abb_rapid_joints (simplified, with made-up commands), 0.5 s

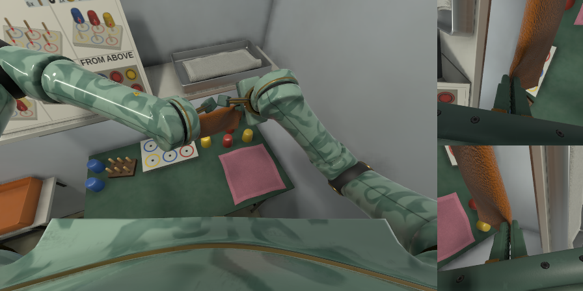R joints 38 19 -44 125 60 -121 -12, 460 -62 392, 64 23 -73, 68 26 68, 4. L joints 92 26 -104 134 97 -135 86, 392 122 394, 65 22 -73, -69 -23 -69, 4. Torso joints 523. Base. Head 0 58. Camera 90 0 747, 53 0 -85, 0 -100 0
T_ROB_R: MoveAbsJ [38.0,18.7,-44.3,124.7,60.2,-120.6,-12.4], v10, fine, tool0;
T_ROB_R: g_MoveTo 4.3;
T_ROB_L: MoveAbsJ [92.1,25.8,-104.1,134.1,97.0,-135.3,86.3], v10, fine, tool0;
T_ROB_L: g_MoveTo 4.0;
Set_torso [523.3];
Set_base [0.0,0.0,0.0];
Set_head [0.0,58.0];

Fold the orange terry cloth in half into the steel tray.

T_ROB_R: MoveAbsJ [47.1,16.4,-38.2,125.8,67.7,-127.1,-10.6], v200, fine, tool0;
T_ROB_R: g_MoveTo 1.8;
T_ROB_L: MoveAbsJ [106.5,23.7,-100.9,132.6,108.2,-137.6,85.9], v200, fine, tool0;
T_ROB_L: g_MoveTo 2.3;
Set_torso [522.4];
Set_base [0.0,-0.1,0.0];
